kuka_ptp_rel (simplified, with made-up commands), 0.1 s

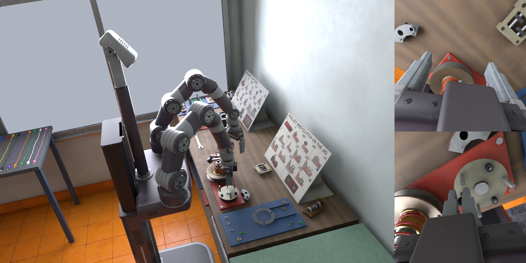R joints -33 20 40 99 -1 21 51, 347 -4 77, 0 0 -100, -30 -95 0, 11. L joints 0 30 10 108 0 31 30, 444 188 141, 1 0 -100, 50 -87 1, 94. Torso joints 696. Base. Camera 43 -1240 1188, 12 84 -53, 97 -21 -11

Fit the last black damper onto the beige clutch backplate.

R: PTP_REL {A1 -0.05, A2 0.16, A3 0.09, A4 -0.07, A5 0.00, A6 -0.19, A7 0.05}
R: GRIP(0.4)
